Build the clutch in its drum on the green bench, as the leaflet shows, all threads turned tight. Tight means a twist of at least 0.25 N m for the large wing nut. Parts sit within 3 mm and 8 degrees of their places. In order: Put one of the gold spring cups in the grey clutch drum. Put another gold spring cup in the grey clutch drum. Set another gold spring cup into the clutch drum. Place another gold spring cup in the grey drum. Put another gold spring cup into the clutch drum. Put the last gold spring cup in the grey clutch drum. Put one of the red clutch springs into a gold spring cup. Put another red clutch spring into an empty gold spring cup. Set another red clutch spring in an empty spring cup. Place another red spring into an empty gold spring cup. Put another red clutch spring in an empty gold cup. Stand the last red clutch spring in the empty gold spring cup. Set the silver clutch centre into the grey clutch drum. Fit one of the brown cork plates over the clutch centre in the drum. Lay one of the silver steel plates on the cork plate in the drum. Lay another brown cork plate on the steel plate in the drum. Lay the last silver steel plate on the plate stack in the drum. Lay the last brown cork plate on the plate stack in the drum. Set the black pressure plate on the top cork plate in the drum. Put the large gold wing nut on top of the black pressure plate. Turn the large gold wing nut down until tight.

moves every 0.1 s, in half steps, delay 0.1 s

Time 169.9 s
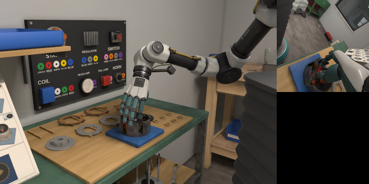C516 R499581455487599499485497401057t519530626i522565626m504639614r484634608l465618591e584543488

hold
R502470498
R502442498
R500432498
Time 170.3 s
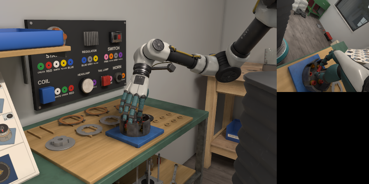C516 R499576455487599499485497401057t519530626i522565626m504639614r484634608l465618591e583540491

R499442496
R499462496
hold
hold
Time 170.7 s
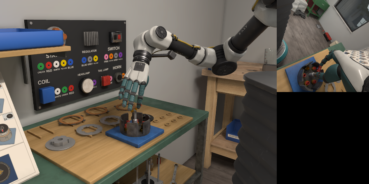C516 R499568455487599499485497401057t519530626i522565626m504639614r484634608l465618591e582536494

R502498498
B500501500
B500509500
B500523500
B500538500
